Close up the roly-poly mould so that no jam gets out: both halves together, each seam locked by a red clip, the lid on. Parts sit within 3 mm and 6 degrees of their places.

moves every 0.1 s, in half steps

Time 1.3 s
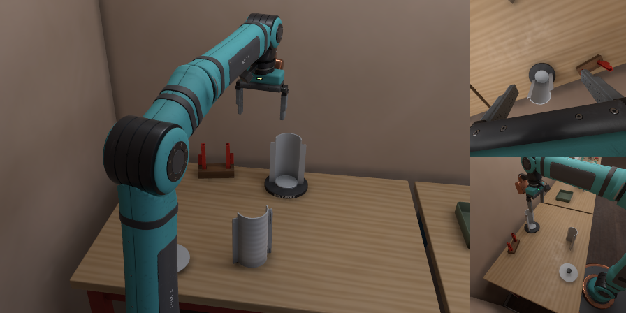C530 R513643552500600500405500532110

R499498499500500500460
R499496493500502500460
R498496483500506500460
R498498460500514500460
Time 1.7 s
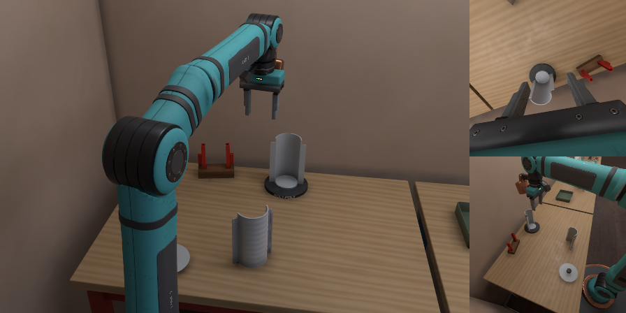C530 R513642551500600500406500534054

R496508435500522500475
R493520409500530500500
R491530389500538500500
R491540378500542500500
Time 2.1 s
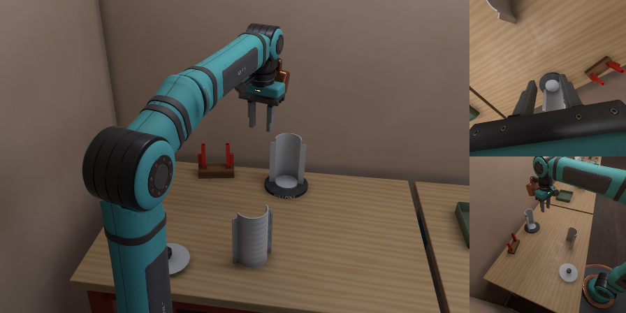C530 R512645538500600500412500547039

R493544374500544500500
R491548375500544500500
R493550377500544500500
R491554378499544499500
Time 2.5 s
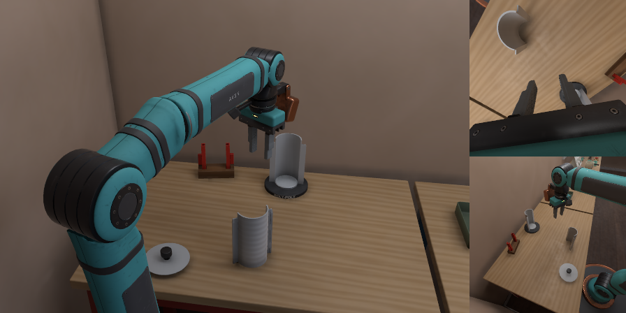C530 R511653518500600500427499568039

R493556377499542499500
R491560378499542499500
R493562380500542500500
R492564391500538500500
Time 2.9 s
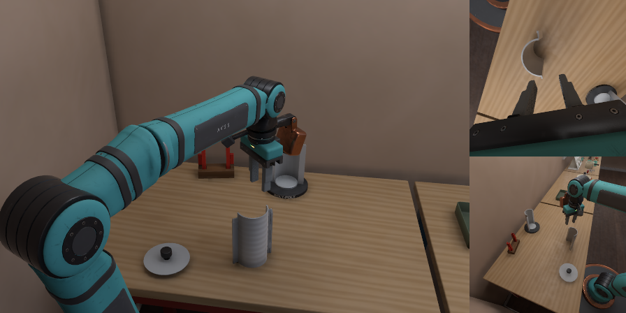C530 R510665495500600500449499586039

R492564402500534500500
R493558426499526499500
R497546450499516499500
R499530473499508499500
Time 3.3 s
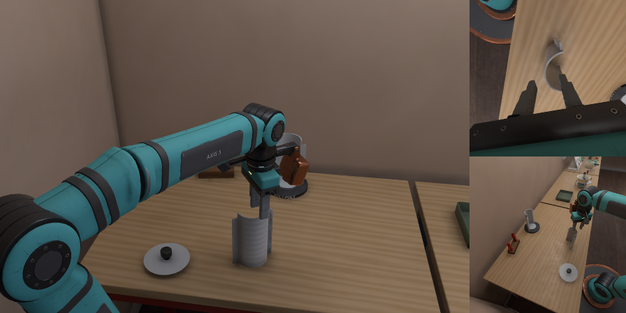C530 R509674484500600500461500592039

hold
hold
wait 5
R499496499
hold
